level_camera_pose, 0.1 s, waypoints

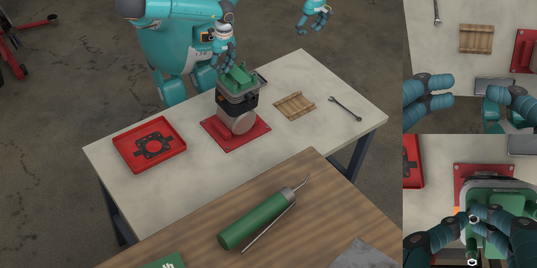R 68 1073 1255, 0 100 0, 80 0 60, 0, tips 0 -9 146, 12 9 146, -12 9 147. L 389 1024 1400, 0 100 -1, -84 0 -55, 32, tips 0 25 129, 12 -24 130, -12 -24 130. Base. Camera 1374, 0 75 66, 100 1 0
R517768564500600500580500560000t500500500i500500500m500500500 L597756600500600499416500445032t500500500i500500500m500500500 B500500500

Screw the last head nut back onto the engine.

R517768564500600499600500495000t500510496i500493498m500492497 L597756600500600499416500445033i500499500
